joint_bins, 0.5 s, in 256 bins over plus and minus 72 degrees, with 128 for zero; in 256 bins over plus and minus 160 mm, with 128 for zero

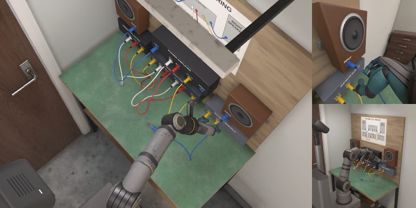R joints -9 14 8 95 128 -50 -41, 589 51 245, 62 21 -76, 19 -97 -12, 10, tips 15 24 91, 15 55 91, 6 37 63. Torso joints 539. Base. Camera 109 -168 1593, 26 28 -92, 74 -67 0

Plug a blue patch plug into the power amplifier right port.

131 111 128 158 119 165 118 32 128 128 128 128 128 128 128 128 128 128 128 128 128
